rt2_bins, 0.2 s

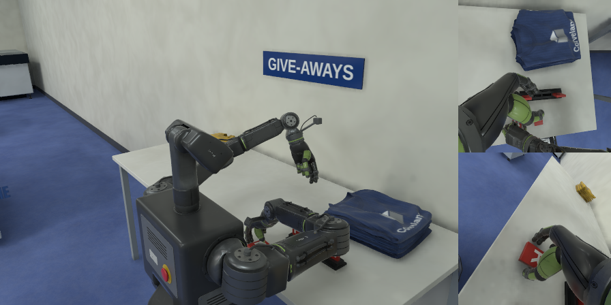R 395 212 16, 1 0 -100, 6 100 0, 66, tips 15 6 124, 24 88 126, 6 87 125, -10 40 66, -21 39 59. L 593 137 267, -41 -63 -66, -74 -19 65, 39, tips 15 -20 125, 23 -74 126, 6 -74 125, -10 -41 66, -21 -40 59. Base. Camera -340 -766 828, 51 79 -34, 83 -55 -3

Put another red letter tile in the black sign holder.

0 128 128 126 128 128 128 78 128 128 128 128 128 128 128 128 128 128 128 128 128 128 128 128 128 128 128 128 128 152 128 128 128 128 128 128 128 128 128 128 128 128 128 128 128 128 128 128
